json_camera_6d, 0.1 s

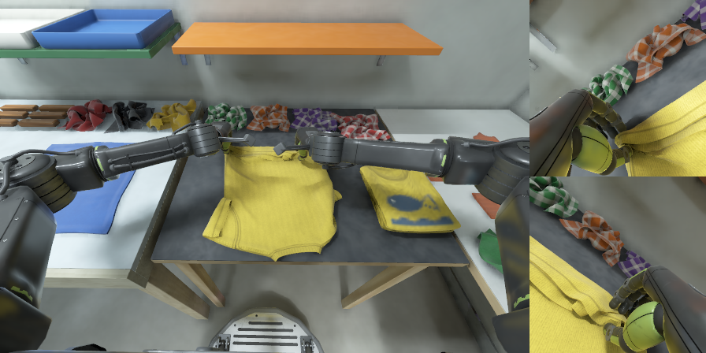R 114 -78 664, -2 40 92, -5 -92 40, 19, tips 15 29 124, 21 63 125, 4 64 125, -12 63 122, -27 66 109. L -124 -100 683, -1 40 92, 0 92 -40, 17, tips 15 -31 125, 21 -63 125, 4 -62 126, -12 -64 121, -28 -65 109. Base. Camera 472, 0 -66 -75
{"right": {"position": [0.114, -0.078, 0.664], "rotation": [-0.999, 0.037, -0.035, -0.047, -0.916, 0.399], "gripper": 0.019, "thumb": [0.015, 0.029, 0.124], "index": [0.021, 0.063, 0.125], "middle": [0.004, 0.064, 0.125], "ring": [-0.012, 0.063, 0.122], "little": [-0.027, 0.066, 0.109]}, "left": {"position": [-0.124, -0.100, 0.683], "rotation": [1.000, 0.007, 0.007, -0.004, 0.918, -0.397], "gripper": 0.017, "thumb": [0.015, -0.031, 0.125], "index": [0.021, -0.063, 0.125], "middle": [0.004, -0.062, 0.126], "ring": [-0.012, -0.064, 0.121], "little": [-0.028, -0.065, 0.109]}, "base": [0.000, 0.000, 0.000]}

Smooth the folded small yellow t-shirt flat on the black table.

{"right": {"position": [0.115, -0.079, 0.665], "rotation": [-0.999, 0.037, -0.035, -0.048, -0.913, 0.406], "gripper": 0.012, "thumb": [0.015, 0.033, 0.124], "index": [0.021, 0.058, 0.125], "middle": [0.004, 0.059, 0.125], "ring": [-0.012, 0.057, 0.122], "little": [-0.027, 0.061, 0.109]}, "left": {"position": [-0.124, -0.101, 0.684], "rotation": [1.000, 0.007, 0.007, -0.004, 0.915, -0.403], "gripper": 0.008, "thumb": [0.015, -0.035, 0.125], "index": [0.021, -0.058, 0.125], "middle": [0.004, -0.056, 0.126], "ring": [-0.012, -0.059, 0.121], "little": [-0.028, -0.061, 0.109]}, "base": [0.000, 0.000, 0.000]}
